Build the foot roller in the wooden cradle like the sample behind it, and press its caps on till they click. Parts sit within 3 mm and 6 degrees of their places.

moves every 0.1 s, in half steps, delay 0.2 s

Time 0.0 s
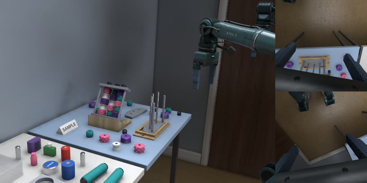C516 R646547585500600500434500425110e695503641 L565566506500600501434500425110e615524449

hold
R500496500 L500496500
R500482500e500482500 L500482500e500482500
R500466500e500464500 L500466500e500464500
R500452500e500454500 L500452500e500454500
R500446500e501454499 L500446500e500452503
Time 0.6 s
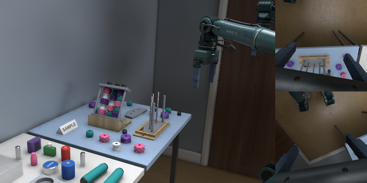C516 R646544585500600500434500425110e695502641 L565564506500600501434500425110e615523450

R500450500e501456499 L500448500e501454501
R500460500e500458500 L500460500e500460500
R500460500e500458500 L500460500e500460500
R500460500e500460500 L500460500e500460500
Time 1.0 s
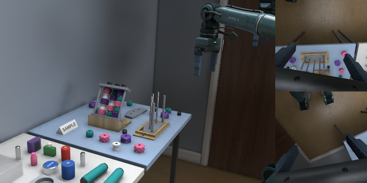C516 R646533585500600500434500425110e695490640 L565552506500600501434500425110e615511450

R500464500e499462501 L500466500e500462500
R500480500e499470504 L500480500e500472497
R500494500
hold
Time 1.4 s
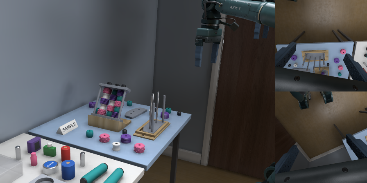C516 R646526585500600500434500425110e695484640 L565545505500600501434500425110e615504450

hold
hold
hold
B501501500
B503503502
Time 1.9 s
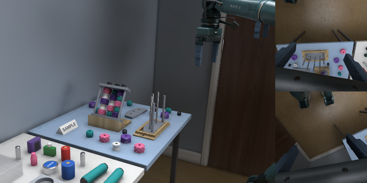C516 R646526585500600500434500425110e695482641 L565545505500600501434500425110e615503449

B507507504
B510511506
B514515508
B517518510
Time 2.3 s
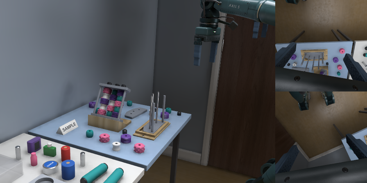C516 R644525584500600500435500424110e693482641 L563545504500600501435500424110e614503449

B521521512
B524525514
B526528515
B528530517
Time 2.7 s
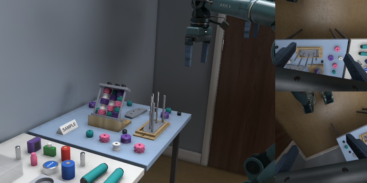C516 R629526580500600500438500422110e675482639 L551545498500600501438500422110e603503444

B530532518
B533535519
B535537520
B536538521
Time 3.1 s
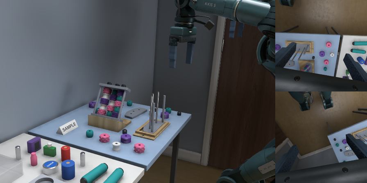C516 R608525574500600500442500419110e651482635 L535545487500600501442500419110e590503436

B536539521
B537540522
B537540522
B537540522
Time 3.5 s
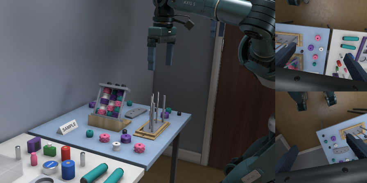C516 R587526566500600500446500416110e630482630 L519545476500600501447500415110e578503429

B537540522
B537539522
B535538521
B534536520
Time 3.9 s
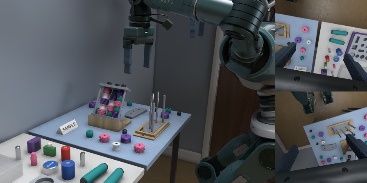C516 R562526555500600500452500412110e601482622 L500545460500600501452500412110e563503418

B532534519
B531532518
B528530516
B526528515
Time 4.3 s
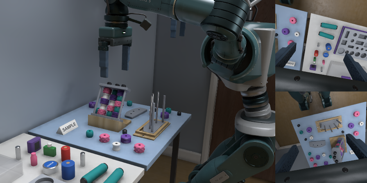C516 R538526543500600500458500409110e569482611 L483545444500600501458500409110e546503405

B523525513
B520521512
B517517510
B514514508
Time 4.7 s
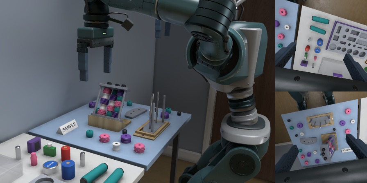C516 R525526535500600500461500408110e555482605 L473545434500600501462501408110e539503398

B510511506
B506507504
hold
hold
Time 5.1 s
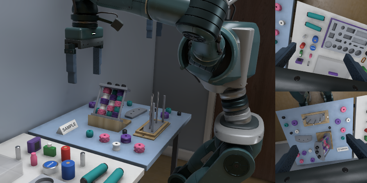C516 R517526530500600500464500407110e544482600 L467545428500600501464501407110e533503393

hold
hold
hold
hold
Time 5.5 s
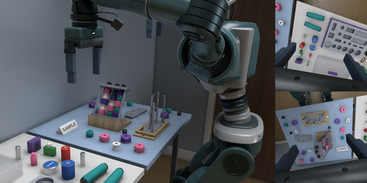C516 R517526531500600500464500407110e544482600 L468545429500600501464500407110e533503393

L497502500501502501500
L493506502502504504500
L487512502502506507500
L482516503504510511500e501512496
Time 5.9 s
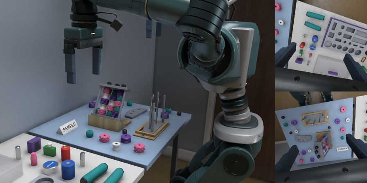C516 R517526531500600500464500407110e544482600 L467545428499600501463501407110e533503392

L475520504507514514500e502516494
L468526509507518517500e498522493
L461528514506522521500
L456530517507528525500
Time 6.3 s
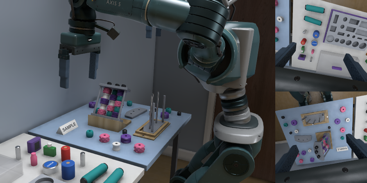C516 R517525530500600500464500407110e544482600 L462550429489599506454500411110e533507391

L452530524507532528500
L447530533506536532500e494540492
L442528545504540538500e490544494
L441524558503544542500e484546497
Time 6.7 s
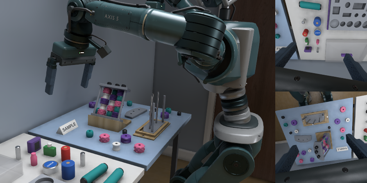C516 R517526530500600500464500407110e544482600 L452556434472595515435492424110e532515389

L441516570501548547500e482542500
L442506587500554551500e472542505
L445498601496558555500e469540508
L456484610493560563500e471532509
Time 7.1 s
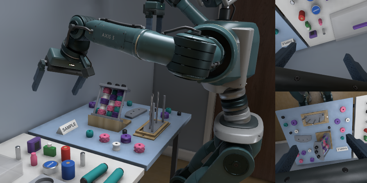C516 R517526530500600500464500407110e544482600 L441560446452583528421472446110e529522389

L472472604489560567500e482522505
L494464588485558572500e497506500
L513458579481554576500e510494495
L526442579485552580500e510492495
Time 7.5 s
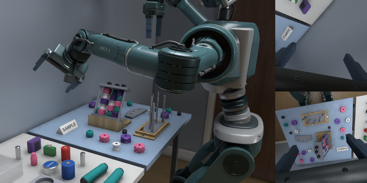C516 R517526531500600500463500407110e544482600 L433556468435559548428433485110e523530391

L531416589497550582500e499502499
L542390598507550583500e488510505
L565382605511552584500e478514510
L596388603512558583500e475518510
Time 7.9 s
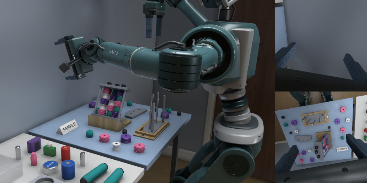C516 R517525530500600500464500407110e544482600 L439539489434517574486401510110e523530391

Re500498500 L628408597509564580500e474506512
L655434584505570579500e471502512
L689448576503580588500e468498515
L706484557497584585500e467498516
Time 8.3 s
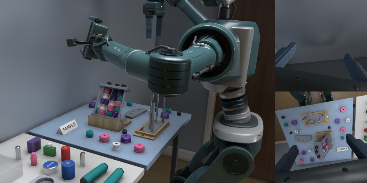C516 R517526530500600500464500407110e544481600 L462520508471484594543410498110e518532393

L689524528489580573500e470498516
L662550507483574562500e466496521
L629568496474566554500e460494524
L596580488468558549500e458492527
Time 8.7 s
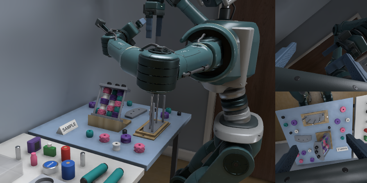C516 R517526530500600500464500407110e544481600 L499520516530488594574440469110e514532396

L567586482462548546500e464488529
L544588475457540545500
L524590470455534545500
L504586466455528545500
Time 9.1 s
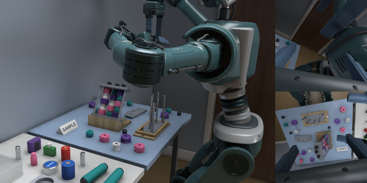C516 R517526530500600500464500407110e544482600 L518537514563526573576457451110e506530401

L485578463456522547500
L469568462458516548500
L460558464459512546500
L451548468462508543500
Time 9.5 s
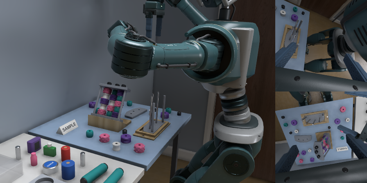C516 R517525530500600500464500407110e544482600 L518555506559567545579466448110e499527408

L447536469466504542500
L444526472470502540500
L446516474475500537500
L449508479478498534500
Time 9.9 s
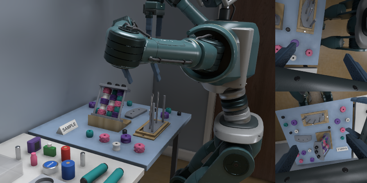C516 R517526530500600500464500407110e544482600 L508564500535591521585479452110e495522413

L455504482481496531500
L459500486485496526500
L468498488487496521500
L474496490491498516500
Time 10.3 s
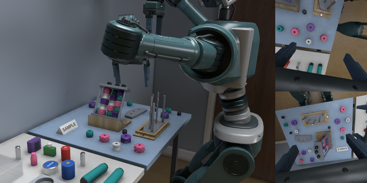C516 R517526530500600500464500407110e544482600 L496566495510599505589494456110e492518417

L481496494494498513500
L490498496
L496500499497500503500
hold
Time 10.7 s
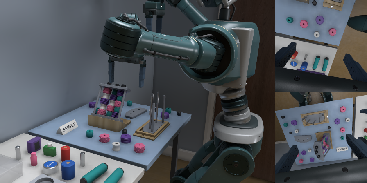C516 R517526530500600500464500407110e544482600 L492565493500600500590500457110e492517418

hold
hold
R508526518500512500487 L507514498501500499489
R515552537500526500474 L511530496501500499478
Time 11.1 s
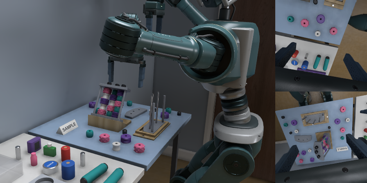C516 R517526530500600500464500407110e544482600 L492565493500600500590500457110e492517419

R520572553500534500500 L514542496
R523580558500536500475 L515546498500500500483
R525584562500538500500e529524561 L515546498e501512496
R525584562500540500479e533524556 L514546496500500500488
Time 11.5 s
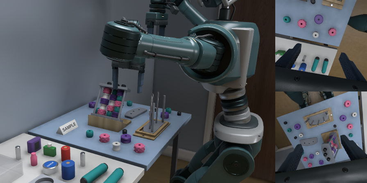C516 R521537539500600500447500415082e547485607 L494572493500600500590500457084e492519418

R525584562500542500500e532526552 L515546495
R524584561501542499482e530530551 L517548496501500499487
R525584559501544499500e531532549 L517548496
R525584559500546500500e533538548 L517548496
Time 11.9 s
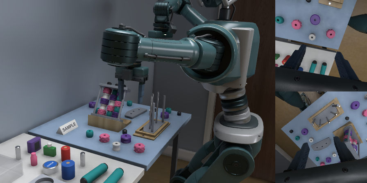C516 R527558554500600500421500438048e555492622 L498584492500600500591500458059e492524417

R525584562500546500500e536540547 L517546496
R525584562500546500500e538542544 L515546498
R525584559500544500500 L515546498
R525584559500544500500 L515548495
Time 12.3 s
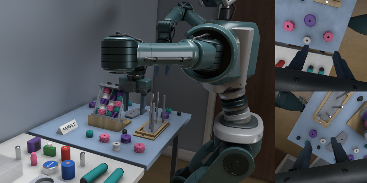C516 R532574565500600500407500464044e560498630 L501593491500600500591500458056e491527417

R525584559501544501500 L515548495
R525584559501544501500 L515546498
R524582561500542500500e559574533 L515546498503502500500
R525584562500542500500e572584534 L514548496
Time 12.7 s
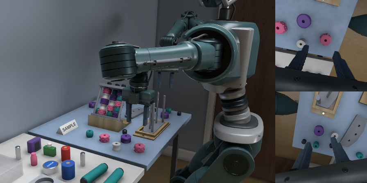C516 R538595579500600500400500501044e572513641 L505605490500600500591500458056e491533418

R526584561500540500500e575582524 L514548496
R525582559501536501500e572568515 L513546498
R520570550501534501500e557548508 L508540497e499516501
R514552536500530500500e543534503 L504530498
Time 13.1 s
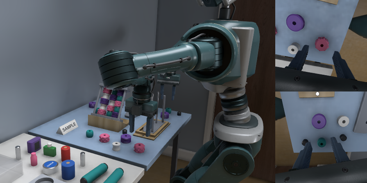C516 R544613592500600499404500529044e588529646 L508615489500600501590500457056e491539419

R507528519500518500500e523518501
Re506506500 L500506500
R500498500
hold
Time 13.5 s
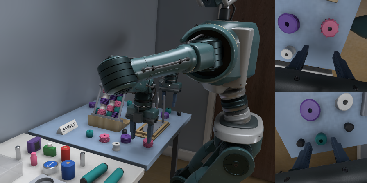C516 R546620597500600499410500543044e594534646 L508619489500600500590500457056e491541419

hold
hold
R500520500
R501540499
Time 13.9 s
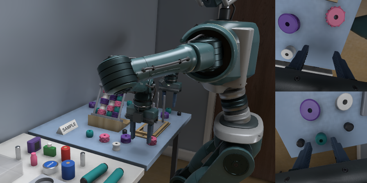C516 R546620597500600500410500543044e594534646 L508619489500600500590500457056e491541419

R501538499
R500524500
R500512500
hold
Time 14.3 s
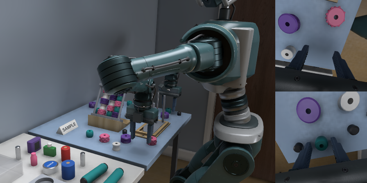C516 R547627597500600500410500543044e591536646 L508619489500600500590500457056e491541419

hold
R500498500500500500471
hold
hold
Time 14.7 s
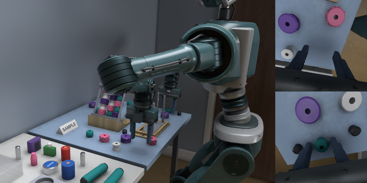C516 R547627597500600500410500543041e591537646 L508619489500600500590500457056e491540419

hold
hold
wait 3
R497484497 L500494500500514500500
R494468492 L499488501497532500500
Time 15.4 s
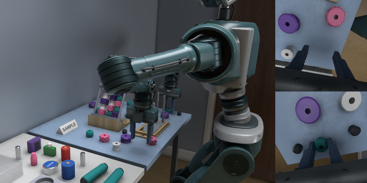C516 R547627597500600500410500543028e591537646 L508619489500600500590500457056e491540419

R487460481 L499484504496542502500
R481462470 L502484507497546503500
R476464460 L504486511499550501500
R475466459 L505486512499552501500e485482526
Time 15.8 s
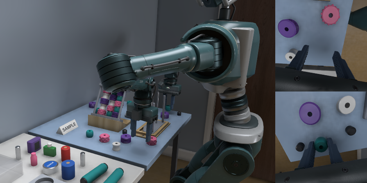C516 R545622595500600500410500543028e590535646 L508617489500600499580500440056e490539421

R473466461 L505488512497554503500
R476466460 L507490514497556503500
R476466460 L505492515497558503500
R475466459 L505492515499560501500
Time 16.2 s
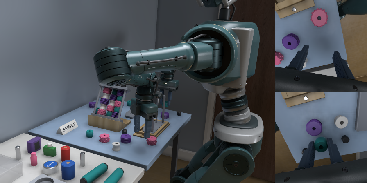C516 R540614586500600500410500543028e580534645 L509614492498600499552500415056e487536425

R475466459e442482481 L507494517500560503500
R475468459e446480476 L510496516500560503500
R473468461 L511498515499562504500
R473468461 L511500515499562504500
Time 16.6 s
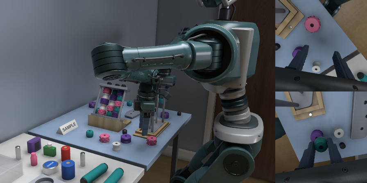C516 R534606577500600500410500543028e566530640 L511612496495600500505500400056e483533432

R473466461 L512502516500562503500e489488525
R475466459 L514506515501562501500e490486520
R475466459 L512508513503562503500
R475468459 L512510511502560504500
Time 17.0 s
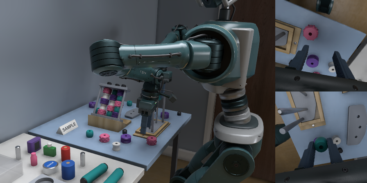C516 R529600569500600500410500543028e558527636 L513612499493600502465500406056e482532436

R473466461 L513512509500558503500
R473466461 L513512509501556501500
R475466459 L512514508503556500500
R475468459 L512514508503554500500
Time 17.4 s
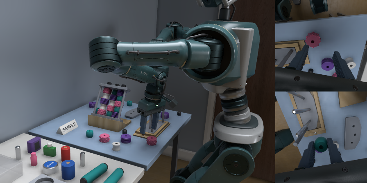C516 R522591560500600500410500543028e547523628 L516615502493600507424500435056e480531441

R476466460 L513514509503550503500e498512506
R475468462 L513512509503548503500e500518506
R478472467 L510510506503546500500e503514497
R484480475 L509508505503540500500e504516490
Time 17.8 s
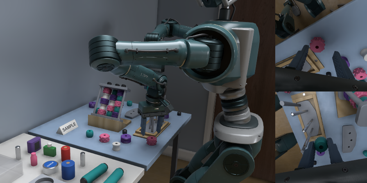C516 R517585552500600500410500543028e541520623 L518617503496599511407500465056e480531442

R492488488 L506506502500524500500e502516494
R498496496 L501502501500508500500
hold
hold
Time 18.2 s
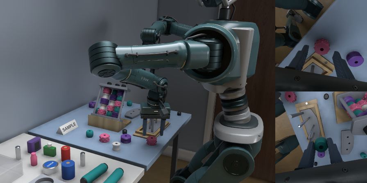C516 R514581547500600500410500543028e537517618 L520619504499599513400500492056e480535441

R520504486 L499520504
R539508473 L499538507
R537510474 L498538506
R524508481 L499524504500500500471
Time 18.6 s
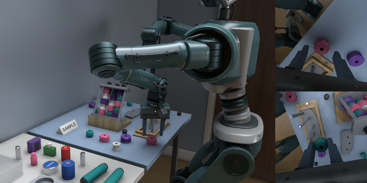C516 R516581545500600500410500543028e536517616 L520622505499599513400500492056e480538443

R512510492 L500512503
R504514498
R500518500
R500522500
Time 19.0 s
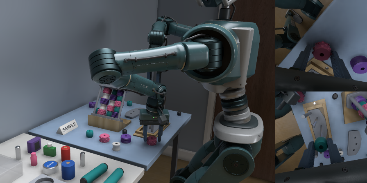C516 R521583542500600500410500543028e534518615 L520627506499599513400500492041e480540444

R500534500e495512493
R500546500
R499558499
R500566500
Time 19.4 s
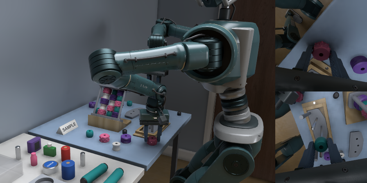C516 R521589542500600500410500543028e534521614 L520627506499599513400500492040e480540444

R500562500
R500552500
R500540500
R500528500500500500511
